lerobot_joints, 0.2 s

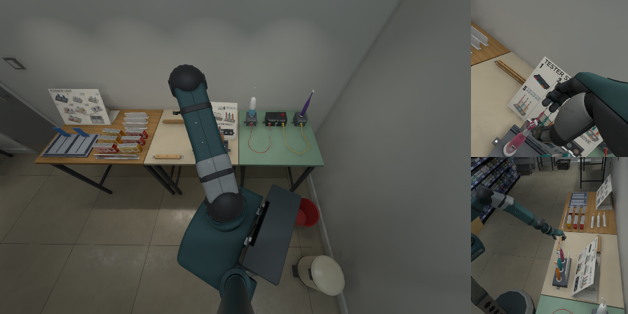R joints 43 48 95 -1 19, 548 -423 341, 18 11 -98, 52 -85 0, 36, tips 15 21 124, 24 72 126, 6 73 125. Torso joints 937. Base. Head -64 57. Camera -31 111 1055, 24 -48 -84, -90 -44 0
{"j1.pos": 43.2, "j2.pos": 47.8, "j3.pos": 94.9, "j4.pos": -1.4, "j5.pos": 19.3, "grip.pos": 38, "thumb_x.pos": 15.2, "thumb_y.pos": 21.2, "thumb_z.pos": 124.3, "index_x.pos": 24.0, "index_y.pos": 72.5, "index_z.pos": 125.6, "middle_x.pos": 6.1, "middle_y.pos": 72.6, "middle_z.pos": 125.0, "t1.pos": 936.7, "forward.pos": 0.0, "left.pos": 0.0, "turn_left.pos": 0.0, "pan.pos": -63.8, "tilt.pos": 57.4}

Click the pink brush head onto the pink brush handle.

{"j1.pos": 43.2, "j2.pos": 49.0, "j3.pos": 94.6, "j4.pos": -2.6, "j5.pos": 20.0, "grip.pos": 37, "thumb_x.pos": 15.1, "thumb_y.pos": 21.8, "thumb_z.pos": 124.2, "index_x.pos": 24.0, "index_y.pos": 72.5, "index_z.pos": 125.6, "middle_x.pos": 6.1, "middle_y.pos": 72.8, "middle_z.pos": 125.0, "t1.pos": 936.7, "forward.pos": 0.0, "left.pos": 0.0, "turn_left.pos": 0.0, "pan.pos": -63.8, "tilt.pos": 57.4}
